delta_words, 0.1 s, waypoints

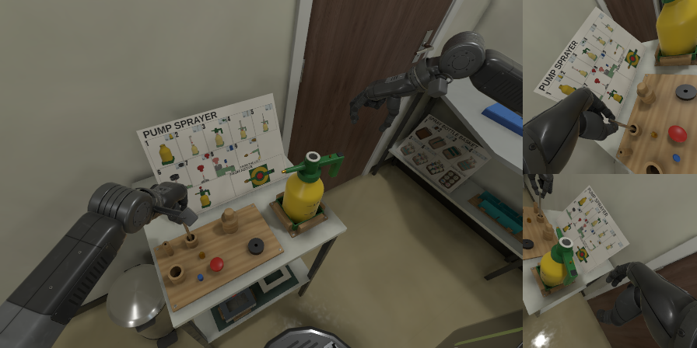R 294 404 526, 0 100 0, -86 0 51, 55, tips 15 12 125, 24 82 126, 6 82 125, -10 40 66, -21 39 60. L -179 547 321, 0 100 0, -18 0 -98, 0, tips 15 -37 125, 16 -56 127, 6 -44 75, -10 -40 66, -21 -40 59. Base. Camera 703, 3 76 64, 100 -3 0

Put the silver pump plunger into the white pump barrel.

R right 0 tipaway 0 close 1t500500500i500500500m500500500r500499500l499500500 L right 3 up 58 away 1 open 1t501490497i502509497m500500496r500500497l500500497 B500500500
